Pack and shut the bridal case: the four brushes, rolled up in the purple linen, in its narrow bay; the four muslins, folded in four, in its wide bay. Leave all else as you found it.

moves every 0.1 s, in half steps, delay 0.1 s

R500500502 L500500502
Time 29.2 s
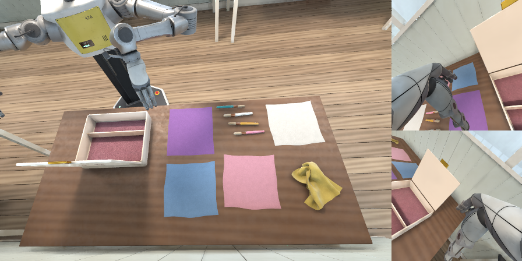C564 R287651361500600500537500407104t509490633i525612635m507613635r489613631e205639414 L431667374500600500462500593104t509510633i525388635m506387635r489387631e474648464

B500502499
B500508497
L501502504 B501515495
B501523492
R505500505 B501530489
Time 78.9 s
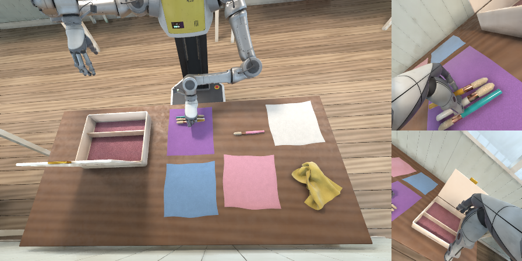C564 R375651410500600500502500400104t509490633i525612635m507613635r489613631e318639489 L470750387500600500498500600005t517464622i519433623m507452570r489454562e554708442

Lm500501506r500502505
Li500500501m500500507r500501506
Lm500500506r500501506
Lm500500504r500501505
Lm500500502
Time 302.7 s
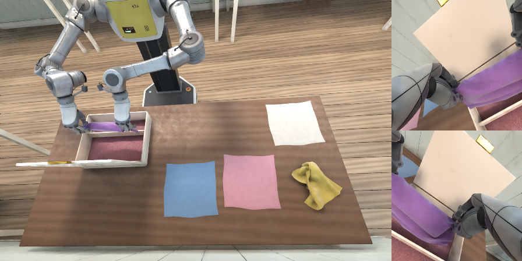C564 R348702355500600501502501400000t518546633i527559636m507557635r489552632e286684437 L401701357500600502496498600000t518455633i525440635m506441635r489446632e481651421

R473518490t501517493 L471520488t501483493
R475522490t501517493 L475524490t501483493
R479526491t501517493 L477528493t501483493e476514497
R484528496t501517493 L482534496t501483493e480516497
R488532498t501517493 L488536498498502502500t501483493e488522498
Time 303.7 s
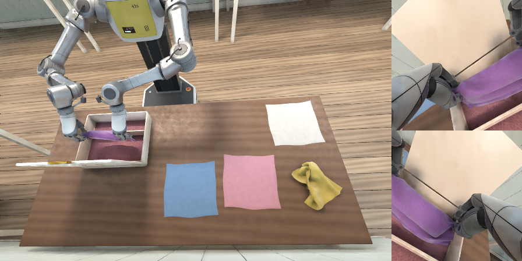C564 R340718352500600501502501400000t518546633i527559636m507557635r489552632e283691442 L392719354500600501497499600000t518455633i525440635m506441635r489446632e472662419

R501532506t501517493 L501526504t501483493
R501524504t501517493 L501516504t501483493
R501516504t501517493 L501510504t501483493
R501510506t501517493 L501506504t501483493
R501506508t501517493 L499506504t501483493
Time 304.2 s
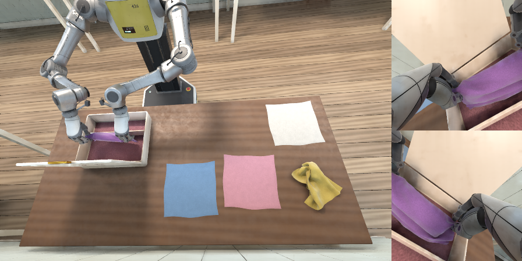C564 R340724353500600501502501400000t518546633i527559636m507557635r489552632e283694444 L392723354500600501497499600000t518455633i525440635m506441635r489446632e472664420

R501508510t501517493 L501506508t501483493
R500512514t501517493 L500510512500502500500t501483493
R501514518t501517493 L502512516t501483493
R501514518t501517493 L501514518t501483493
R499514520t501517493 L501514518t501483493
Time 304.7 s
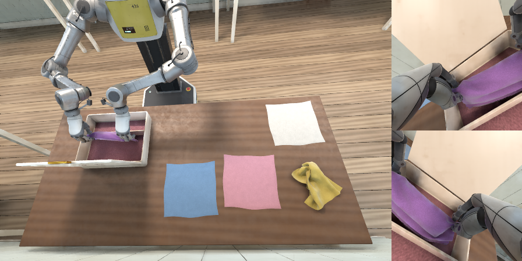C564 R340726356500600501502501400000t518546633i527559636m507557635r489552632e282696446 L392726357500600501498499600000t518455633i525440635m506441635r489446632e473666420

R499512520t501517493 L499514520t501483493
R499510522t501517493e490502511 L501514522t501483493
R501508522t501517493e488500511 L501512524t501483493
R501506522t501517493 L501508524t501483493
R501506524t501517493 L501506524t501483493e506498501
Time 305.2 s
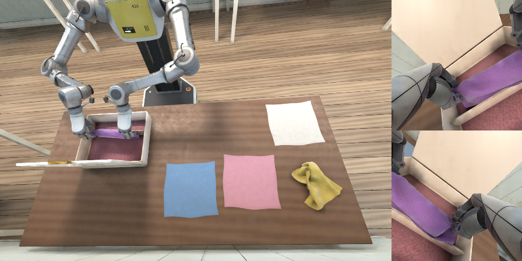C564 R340729362500600501502501400000t518546633i527559636m507557635r489552632e279698450 L392729363500600500498500600000t518455633i525440635m506441635r489446632e475669421

R501504524t501517493 L501504524t501483493
R501504524t501517493 L500502526t501483493
R499504522t501517493 L500504526t501483493
R501504524t501517493 L498504526t501483493
R501504524t501517493 L500506526t501483493
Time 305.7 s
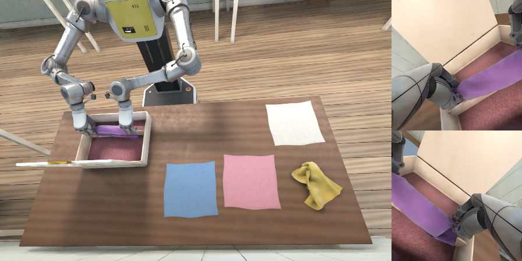C564 R340730368500600501502501400000t518546633i527559636m507557635r489552632e277699453 L392730369500600500497500600000t518455633i525440635m506441635r489446632e477669421

R501502522t501517493 L500506526t501483493
R501504522t501517493 L500506526t501483493
R501508524t501517493 L501508524t501483493
R499510522t501517493 L501510524t501483493
R501510520t501517493 L501512522t501483493
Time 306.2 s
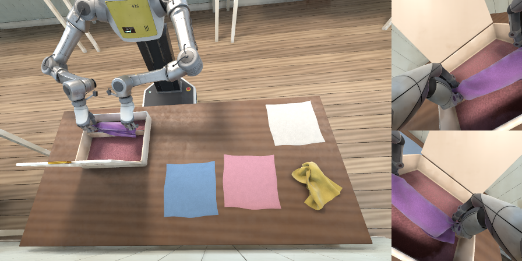C564 R339732374500600501502501400000t518546633i527559636m507557635r489552632e274701458 L392732376500600500498500600000t518455633i525440635m506441635r489446632e478672422

R501512520t501517493 L501514520t501483493
R499512520t501517493 L499516520t501483493
R499514518t501517493 L499518518t501483493e500508502
R499518518t501517493 L500520516t501483493e500508502
R502518516t501517493 L500518514t501483493e500508502
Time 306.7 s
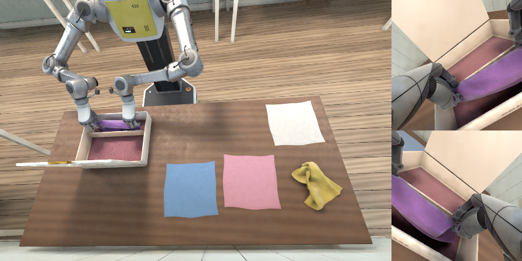C564 R339736379500600501502501400000t518546633i527559636m507557635r489552632e273703462 L392737381500600501497499600000t518455633i525440635m506441635r489446632e479675423

R502518512t501517493 L501514510t501483493
R501514510t501517493 L501508506t501483493
R501510508t501517493 L501506506t501483493
Rt501517493 Lt501483493
Rt501517493 Lt501483493
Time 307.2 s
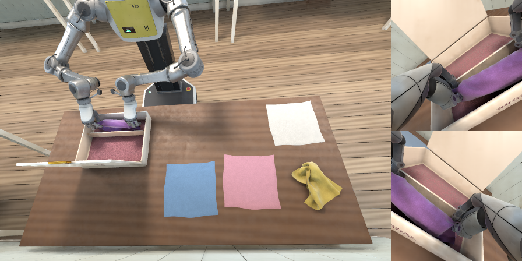C564 R339739381500600501502501400000t518546633i527559636m507557635r489552632e273705464 L392739382500600501497499600000t518455633i525440635m506441635r489446632e479676423

Rt501517493 Lt501483493
Rt501517493 Lt501483493
Rt501517493 Lt501483493
Rt501517493 Lt501483493
Rt501517493 Lt501483493
R502500502t501517493 Lt501483493
Rt501517493 Lt501483493
Rt501517493 Lt501483493
Rt501517493 Lt501483493
Rt501517493 Lt501483493
Rt501517493 Lt501483493
Rt501517493 Lt501483493
Rt501517493 Lt501483493
Rt501517493 Lt501483493
Rt501517493 Lt501483493
Rt501517493 Lt501483493
Rt501517493 Lt501483493
Rt501517493 Lt501483493
Rt501517493 Lt501483493
Rt501517493 Lt501483493
Rt501517493 Lt501483493
Rt501517493 Lt501483493
Rt501517493 Lt501483493
Rt501517493 Lt501483493
Rt501517493 Lt501483493
Rt501517493 Lt501483493
Rt501517493 Lt501483493
Rt501517493 Lt501483493
Rt501517493 Lt501483493
Rt501517493 Lt501483493
Rt501517493 Lt501483493
Rt501517493 Lt501483493
Rt501517493 Lt501483493
Rt501517493 Lt501483493
Rt501517493 Lt501483493
Rt501517493 Lt501483493
Rt501517493 Lt501483493
Rt501517493 Lt501483493
Rt501517493 Lt501483493
Rt501517493 Lt501483493
Rt501517493 Lt501483493
Rt501517493 Lt501483493
Rt501517493 Lt501483493
Rt501517493 Lt501483493
Rt501517493 Lt501483493
Rt501517493 Lt501483493
Rt501517493 Lt501483493
Rt501517493 Lt501483493
Rt501517493 Lt501483493
Rt501517493 Lt501483493
Rt501517493 Lt501483493
Rt501517493 Lt501483493
Rt501517493 Lt501483493
Rt501517493 Lt501483493
Rt501517493 Lt501483493
Rt501517493 Lt501483493
Rt501517493 Lt501483493
Rt501517493 Lt501483493
Rt501517493 Lt501483493
Rt501517493 Lt501483493
Rt501517493 Lt501483493
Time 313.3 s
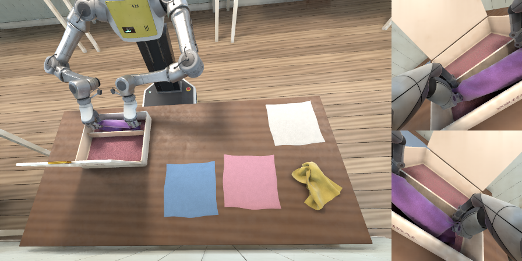C564 R339739381500600501502501400000t518546633i527559636m507557635r489552632e273705463 L392739382500600501497499600000t518455633i525440635m506441635r489446632e479676423

Rt501517493 Lt501483493
Rt501517493 Lt501483493
Rt501517493 Lt501483493
Rt501517493 Lt501483493
Rt501517493 Lt501483493
Rt501517493 Lt501483493
Rt501517493 Lt501483493
Rt501517493 Lt501483493
Rt501517493 Lt501483493
Rt501517493 Lt501483493
Rt501517493 Lt501483493
Rt501517493 Lt501483493
Rt501517493 Lt501483493
Rt501517493 Lt501483493
Rt501517493 Lt501483493
Rt501517493 Lt501483493
Rt501517493 Lt501483493
Rt501517493 Lt501483493
Rt501517493 Lt501483493
Rt501517493 Lt501483493
Rt501517493 Lt501483493
Rt501517493 Lt501483493
Rt501517493 Lt501483493
Rt501517493 Lt501483493
Rt501517493 Lt501483493
Rt501517493 Lt501483493
Rt501517493 Lt501483493
Rt501517493 Lt501483493
Rt501517493 Lt501483493
Rt501517493 Lt501483493
Rt501517493m499494497 Lt501483493
Rt501517493 Lt501483493
Rt501517493 Lt501483493
Rt501517493m500494497 Lt501483493
Rt501516493 Lt501483493
R502500502502500500500t501517493 L500502502502500500500t501483493
R502500502504500501500t501517493 L500502502504500501500t501483493
R502502502506500499500t501517493 L501502504506502501500t501483493
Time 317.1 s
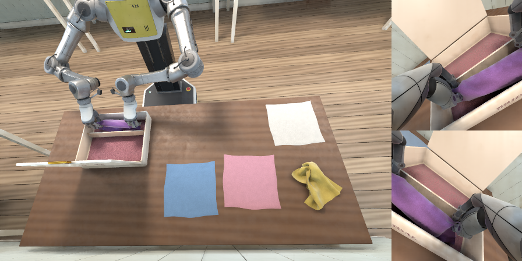C564 R340739381500600502502502400000t518547633i527559636m506556635r489552632e273705463 L392739382500600502497498600000t518455633i525440635m506441635r489446632e479676423

R501504504508500499500t501517493 L501502504508502499500t501483493
R499504506512500502500t501517493 L501504506512500500500t501483493
R499504506514502500500t501517493 L501504506514500500500t501483493
R501504504514502500500t501517493 L501504506514500500500t501483493
R501502504514500500500t501517493 L501504506514500500500t501483493
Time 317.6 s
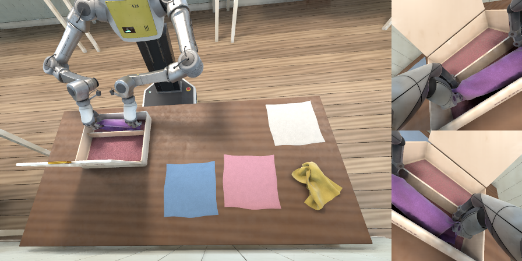C564 R339740382500599513501513401000t518547633i527559636m506556635r489552632e274703460 L392740384500599514498486599000t518455633i525440635m506442635r489446632e478675423

R501504506514498500500t501517493 L501504506514500500500t501483493
R501504506514500502500t501517493 L499504506514500500500t501483493
R501504504514500502500t501517493 L499506504514500500500t501483493
R501504504516500500500t501517493 L501506504514500502500t501483493
R501506504516500500500t501517493 L501506504514500502500t501483493
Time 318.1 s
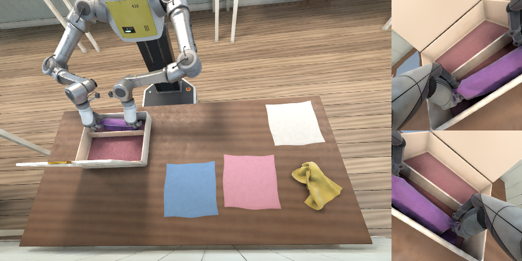C564 R339741384500596527502527404000t518547633i527559636m506556635r489552632e276701456 L392742385500596527498473596000t518455633i525440635m506442635r489446632e477675423

R501506504514500500500t501517493 L501506506514500500500t501483493
R499506504514500500500t501517493 L501506506516500500500t501483493e492494497
R499504504514500500500t501517493 L501506504516500500500t501483493
R501504504514500502500t501517493 L501506504514500500500t501483493
R501506504512500502500t501517493 L501506504512500500500t501483493
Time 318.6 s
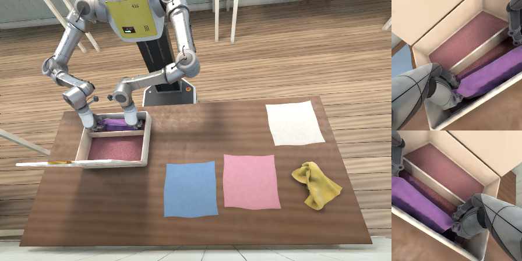C564 R339742385500592539502539408000t518547633i527559636m506556635r489552632e278700453 L392743387500592540498460592000t518455633i525440635m506442635r489446632e475674422

R501504504510500499500t501517493 L501506504510500501500t501483493
R502502502508500499500t501517493 L499504504508500501500t501483493
R502502502506500501500t501517493i496486495 Lt501483493
Rt501517493 L502502502502500500500t501483493
Rt501517493 Lt501483493
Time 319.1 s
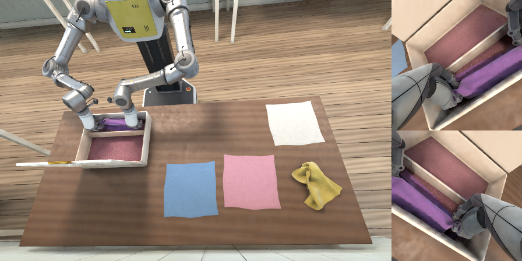C564 R340743386499588547502547412000t518546633i526559636m506556635r489552632e280699450 L392744388499588547499453588000t518455633i525440635m506442635r489446632e474675422

R500500502t501517493 Lt501483493
Rt501517493 Lt501483493
Rt501517493r500499500 Lt501483493
Rt501517493 Lt501483493
Rt501517493 Lt501483493
Rt501517492 Lt501483493
Rt501517492 Lt501483493
Rt501517493 Lt501483493
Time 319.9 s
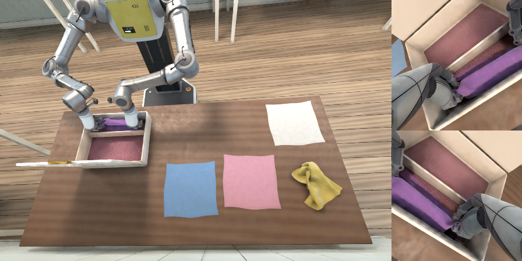C564 R339743386499588547502547412000t518546633i526559636m506556635r489551632e280699450 L392744388499588547499453588000t518455633i525440635m506442635r489446632e474675422

Rt501517493 Lt501483493
Rt501517493 Lt501483493
Rt501517493 Lt501483493
Rt501517493 Lt501483493
Rt501517493 Lt501483493
Rt501517493 Lt501483493
Rt501517493 Lt501483493
Rt501517493 Lt501483493
Rt501517493 Lt501483493
Rt501517493 Lt501483493
Rt501517493 Lt501483493
Rt501517493 Lt501483493
Rt501517493 Lt501483493
Rt501517493 Lt501483493
Rt501517493 Lt501483493
Rt501517493 Lt501483493
Rt501517493 Lt501483493
Rt501517493 Lt501483493
Rt501517493 Lt501483493
Rt501517493 Lt501483493
Rt501517493 Lt501483493
Rt501517493 Lt501483493
Rt501517493 Lt501483493
Rt501517493 Lt501483493
Rt501517493 Lt501483493
Rt501517493 Lt501483493
Rt501517493 Lt501483493
Rt501517493 Lt501483493
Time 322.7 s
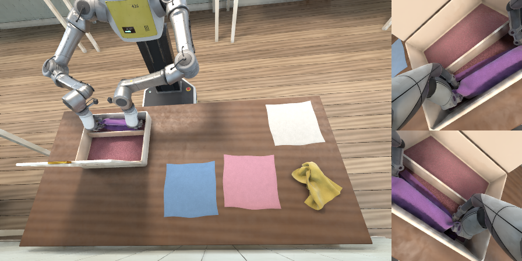C564 R339743386499588547502547412000t518546633i526559636m506556635r489551632e280699450 L392744388499588547499453588000t518455633i525440635m506442635r489446632e474675422

Rt501517493 Lt501483493
Rt501517493 Lt501483493
Rt501517493 Lt501483493
Rt501517493 Lt501483493
Rt501517493 Lt501483493
Rt501513495i497489495m500496498r500502500 Lt501486495i498510497m500503499r500499500
R500500502t500505498i498494497m500499499r500505500 L502498500t500496499i499504499m500500499r500495500
R498498502t499494501i499502499m501505500r500511501 Lt499505501i500497500m500496500r500492500
Rt499495501i499499499m501503500r500507500 L502498500t499504501i500499500m500498501r500494500
R500498500t498492502i499503500m501506501r500507499 L502496502t499508501i500495500m501494501r500494500
R500498500t499496501i499502500m500503501r500502499 L504496503t499504501i500498500m500498501r500498500
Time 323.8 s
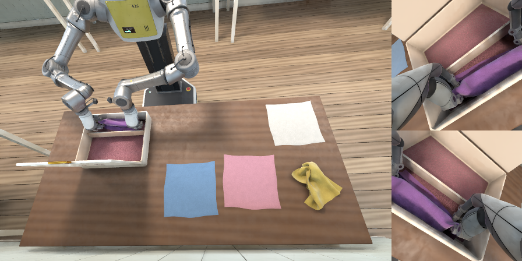C564 R339743386499588547502547412003t517541634i525560635m507560635r489561632e280699450 L392743387499588547499453588006t517460634i525438635m506438635r488438631e474674422

R500496502t499495500i500505500m500505500r500505500 L504498501t499505500i500496500m500496500r500495500
R498496502t500500499i500501500m499500500r500501500 Lt500501500i500499500m500499500r500499500
Rt500497500i500503500m500503500r500503500 L502498500500498498500t500503500i500497500m500496500r500496500
R500498500t500499500i500501500m500501500r500501500 Lt500501500i500499500m500499500r500499500
R498494500t499495500i500504500m500505500r500505500 L502494502498500500500t499504500i500496500m500496500r500496500
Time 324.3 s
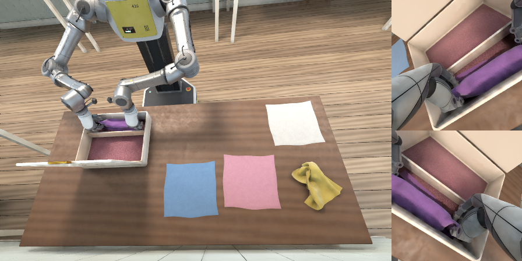C564 R338742385499588547502547412011t516537634i525564635m506564635r489564631e279698450 L393743387499588547497453588015t516465634i525434635m506434636r488434631e474674422

R496490501t500499500i500501500m500501500r500501500 L506488503t500501500i500499500m500500499r500499500
R496482501496498499500t499496500i500503500m500504500r500504500 L508482501496500501500t499503500i500497500m500497500r500496500
R494476501494498499500t500499500i500501500m500501500r500501500e488484500 L508476499494500501500t500501500i500499500m500499500r500499500
R492474501494500501500t499496500i500504500m500504500r500505500 L510474499494500499500t499504500i500496500m500496500r500496500
R494474499492502501500t500499500i500501500m500501500r500501500 L508472499494500499500t500501500i500499500m500499500r501500500
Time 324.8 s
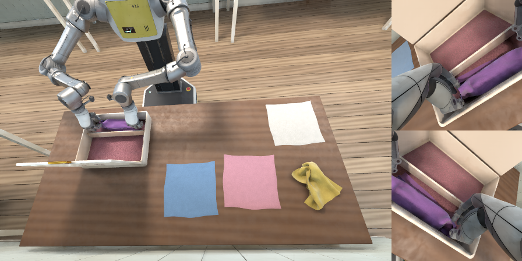C564 R337737385499590544502544410020t516533634i525568635m507569635r489569631e277695451 L394737387499590543498457590022t515468634i525430635m506431635r488430632e477671422

R496474497492500499500t499496500i500504500m500504500r500504500 L504472499492500499500t499503500i500497500m500497500r500497500
R496474499492500499500t500499500i500501500m500501500r500501500 L505472497490500499500t500501500i500499500m500499500r500499500e505476497
R498472500492500501500t499496500i500504500m500504500r500504500 L504472499492500501500t500503500i500497500m500497500r500496500
R498472498492500501500t500499500i500501500m500501500r500501500 L502472498492500501500t500501500i500499500m500499500r500499500
R500472498490500499500t500497500i500503500m500503500r500503500 L502472498490500499500t500502500i500498500m500498500r500498500
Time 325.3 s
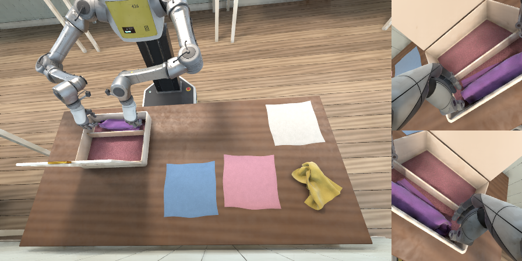C564 R336729384499593536502536407028t515529634i525573635m507573635r489574631e274692451 L395729385499593536498464593029t515472634i525427635m506427635r489426632e480666421

R498474498490500499500t500499500i500501500m500501500r500501500 L503472496490500499500i500499500r500500499
R498474500490500501500t500498500i500502500m500502500r500502500 L502472498492502501500t500502500m500498500r500499500
R500474498490500501500 L502474498492500501500i500499500r500499500
R502478498492500499500 L500478498492500499500
R500484500494500499500 L500482498494500499500
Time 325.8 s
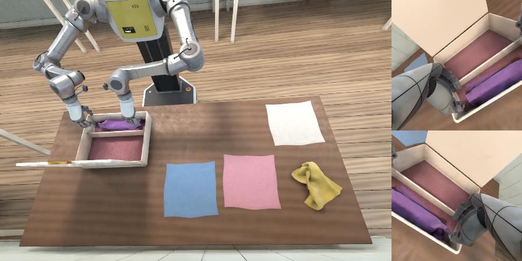C564 R335723382499596528502528404032t515527634i525574635m507575635r488576631e273691452 L396723384500596528498472596032t515473634i525426635m506425635r489425631e481662421

R500492500
L502498502
R502500502
hold
hold
B502504500
